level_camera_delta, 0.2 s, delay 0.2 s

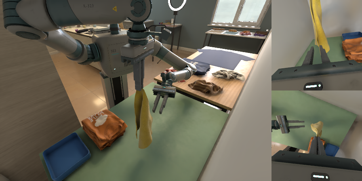R 3 266 410, -1 100 0, -55 0 -83, 3. L 99 476 489, -40 26 -88, -89 11 44, 26. Base. Camera 699, -2 57 82, 100 4 0

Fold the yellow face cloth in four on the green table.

R500500500500500500497 L479507484500500500499 B500500500
